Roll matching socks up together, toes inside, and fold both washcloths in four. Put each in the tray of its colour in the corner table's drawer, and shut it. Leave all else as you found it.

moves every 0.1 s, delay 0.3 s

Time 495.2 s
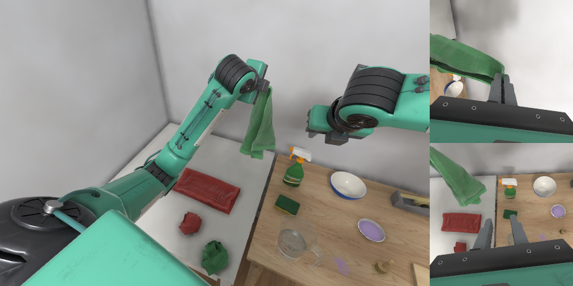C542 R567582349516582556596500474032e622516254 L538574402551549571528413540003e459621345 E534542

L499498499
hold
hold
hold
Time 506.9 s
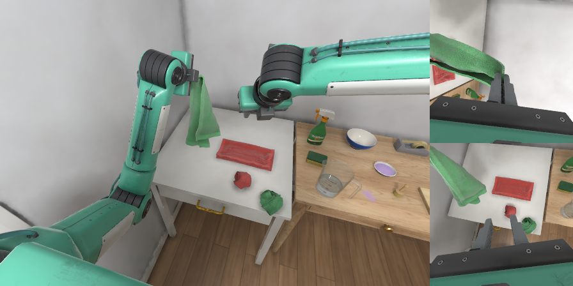C544 R526582365498582558600500505032e609516292 L483574407526549583515413547003e439626324 E516544

hold
hold
hold
hold
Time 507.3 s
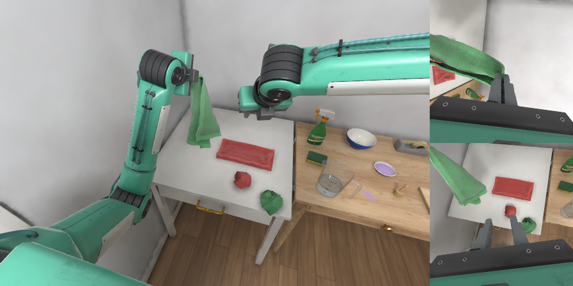C544 R526582365498582558600500505032e609516292 L483574407526549583515413547003e439626324 E516544

hold
hold
hold
hold
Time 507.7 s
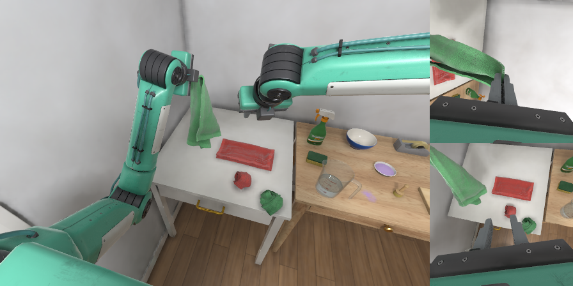C544 R526582365498582558600500505032e609516292 L483574407526549583515413547003e439626324 E516544

hold
hold
R501502499502501500512
R501506499504501500500 L500498498
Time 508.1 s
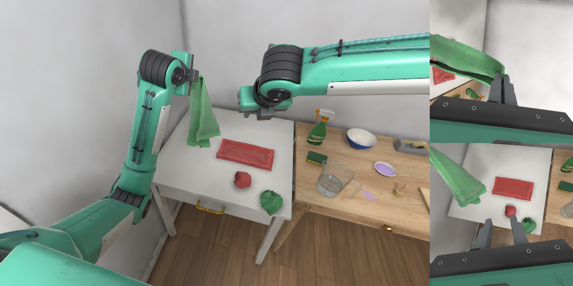C544 R526582365498582558600500505032e609516292 L483574407526549583515413547003e439626324 E516544

R501511499505501500500 L500497498
R502515499507502500500 L500496499
R504519499510504500500 L500496499
R504522499511504500500 L501496499
